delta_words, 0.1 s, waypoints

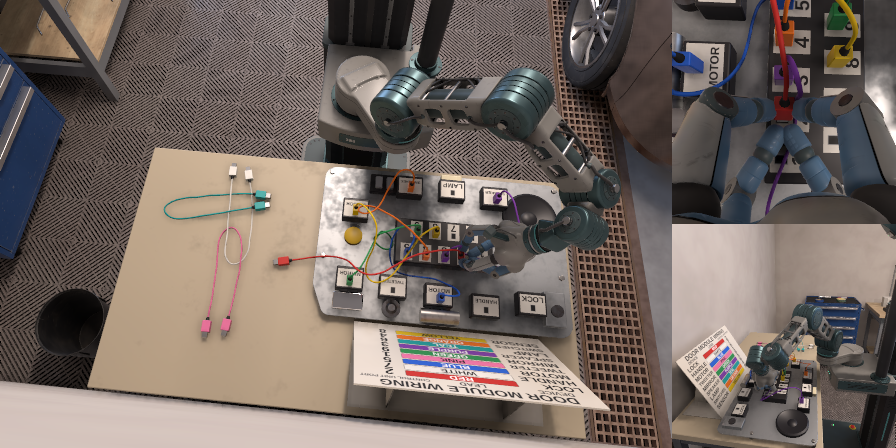R 315 1002 329, -54 84 6, 64 36 67, 13, tips 0 -22 156, 23 0 156, 0 10 152, -11 0 152. Base. Camera 1074, 1 93 38, 100 -1 0

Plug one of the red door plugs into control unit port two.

R right 4 near 3 tipright 9 close 13t500512495i481500491m500494497r506500497
